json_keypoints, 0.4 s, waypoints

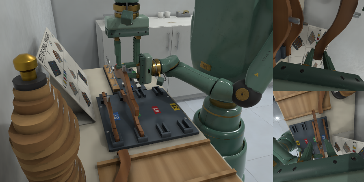R 520 59 264, 1 0 -100, 98 -18 1, 40. L 483 -95 159, 98 -19 0, 0 1 100, 29. Base. Camera 759 594 487, -39 -78 -49, -89 45 0
{"right": {"points": [519.7, 59.3, 383.8, 491.0, 64.6, 263.7, 549.6, 53.7, 264.0]}, "left": {"points": [365.4, -72.9, 158.8, 483.3, -94.9, 183.7, 483.3, -95.4, 134.6]}, "base": [0.0, 0.0, 0.000]}

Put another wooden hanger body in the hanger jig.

{"right": {"points": [515.7, 26.2, 333.2, 486.3, 30.8, 213.2, 544.9, 19.9, 213.2]}, "left": {"points": [365.0, -73.1, 159.0, 482.9, -95.2, 179.5, 483.0, -95.5, 139.4]}, "base": [0.1, 0.2, 0.000]}
